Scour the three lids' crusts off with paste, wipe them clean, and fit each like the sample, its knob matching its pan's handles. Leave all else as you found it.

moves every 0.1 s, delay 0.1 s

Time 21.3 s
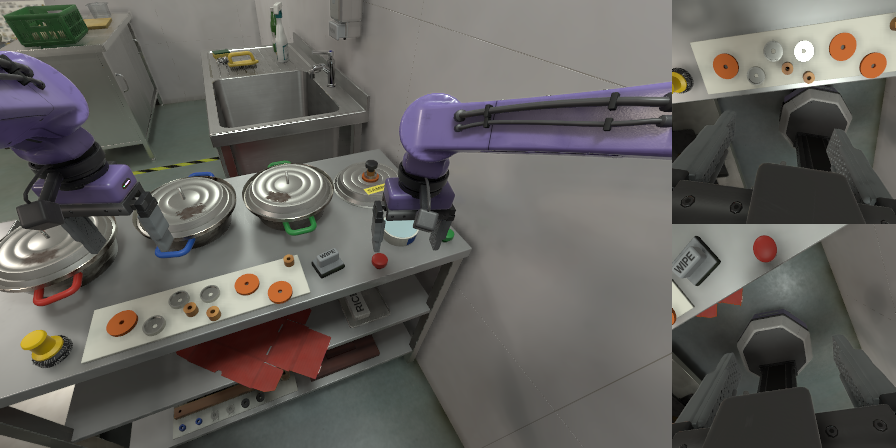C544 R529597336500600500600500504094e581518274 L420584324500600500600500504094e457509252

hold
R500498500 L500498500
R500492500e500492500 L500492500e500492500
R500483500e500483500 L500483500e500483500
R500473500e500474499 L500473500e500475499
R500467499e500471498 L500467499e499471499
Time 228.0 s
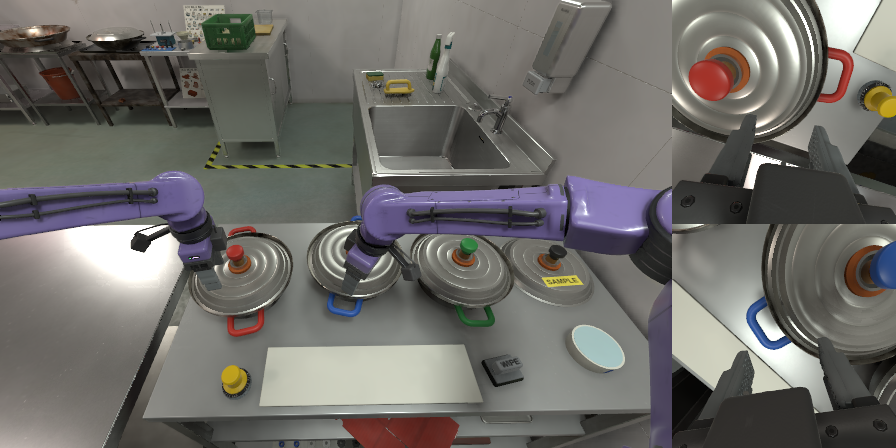C544 R512631341486599509557500582071e589552298 L434628340500600500529500404054e393539277

R548497480490513488500 L495507471499452500500
R533498486 L496505480499467500500
R519499493496505495500 Le500495495
R507500497
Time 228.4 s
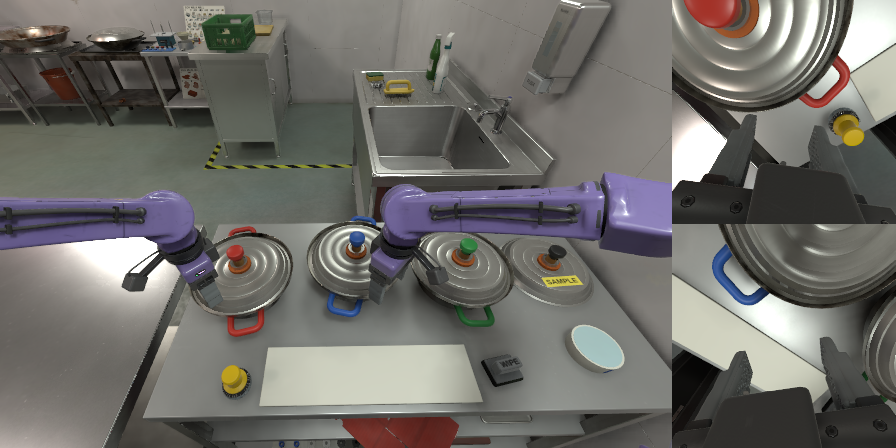C544 R526630335498600501567500574070e594547294 L432630332500600500571500429054e393533272

hold
L500501500
hold
hold
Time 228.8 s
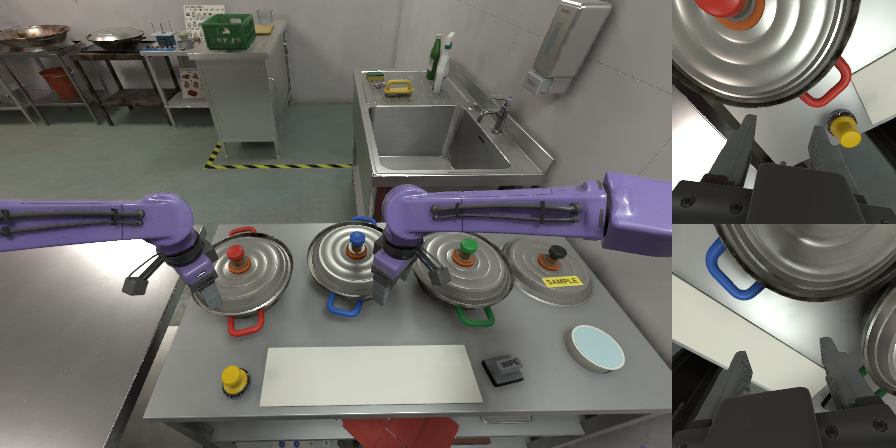C544 R527630335500600500568500573070e594547293 L432631331500600500573500432054e393533271

hold
hold
hold
hold
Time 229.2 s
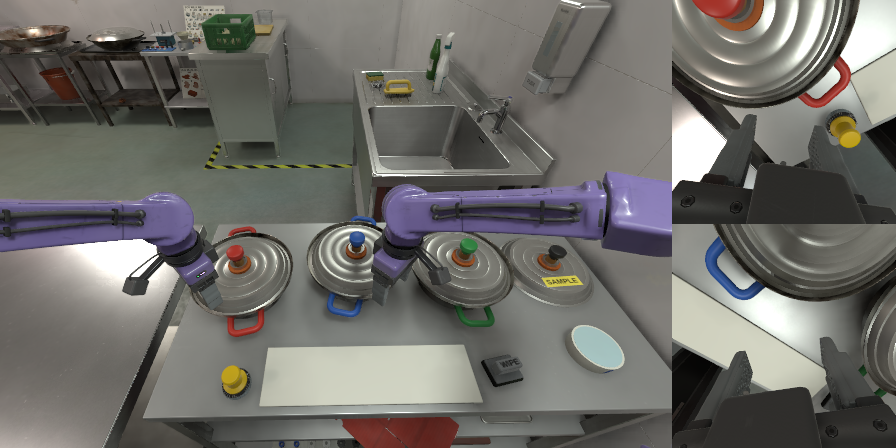C544 R527630335500600500568500573070e594547293 L432631331500600500573500432054e393533271

hold
hold
hold
hold
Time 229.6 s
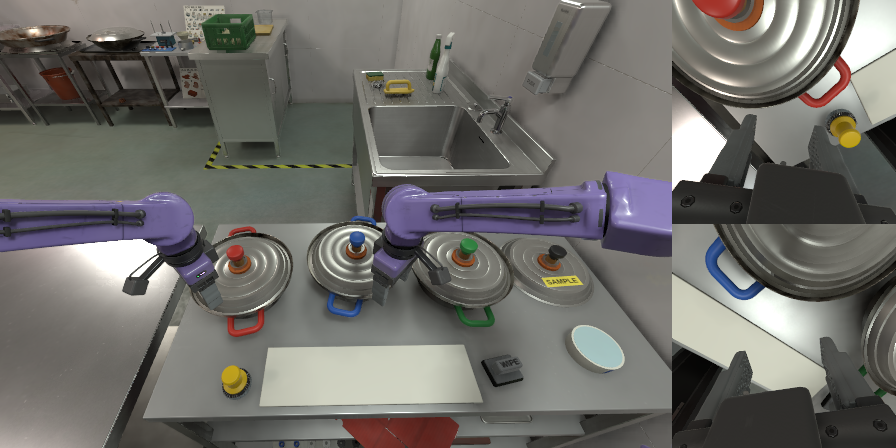C544 R527630335500600500568500573070e594547293 L432631331500600500573500432054e393533271

done
